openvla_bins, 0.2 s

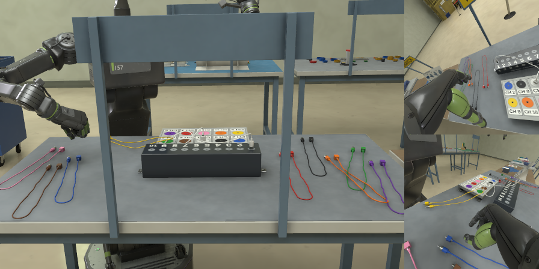R -410 2 1380, -6 69 72, 96 -15 23, 10, tips 15 29 125, 15 64 125, 6 44 75, -10 40 66, -22 39 60. L 189 -293 1491, 2 95 31, -39 -28 88, 96, tips 15 12 123, 21 -106 124, 4 -106 125, -13 -107 122, -28 -104 102. Base. Camera 530, -2 -95 -31

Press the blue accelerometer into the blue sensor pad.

118 151 142 154 129 143 30 128 128 128 128 128 128 128 128 128 128 128 128 128 128 128 128 128 128 128 128 128 255 128 128 128 128 128 128 128 128 128 128 128 128 128 128 128 128 128 128
